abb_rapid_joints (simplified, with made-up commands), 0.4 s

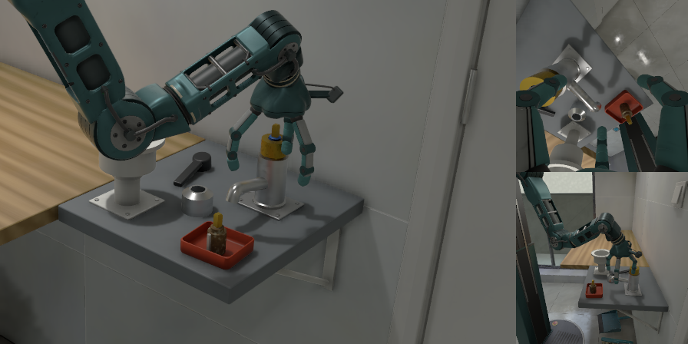R joints 14 19 101 26 -88 144, 520 -59 1006, 0 0 -100, -88 -48 0, 119, tips 0 -67 153, 59 34 153, -59 34 153. Torso joints 814. Base. Camera -415 -964 1606, 64 64 -43, 73 -68 8
MoveAbsJ [13.7,18.9,101.2,25.6,-88.5,144.2], v10, fine, tool0;
g_MoveTo 118.8;
Set_thumb [0.0,-67.2,152.8];
Set_index [58.5,33.8,153.0];
Set_middle [-59.2,34.2,152.7];
Set_torso [813.5];
Set_base [0.0,0.0,0.0];

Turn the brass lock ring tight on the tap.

MoveAbsJ [4.9,14.6,107.8,20.8,-87.9,151.9], v200, fine, tool0;
g_MoveTo 119.2;
Set_thumb [0.0,-67.6,153.0];
Set_index [58.9,33.8,152.9];
Set_middle [-59.3,34.6,152.6];
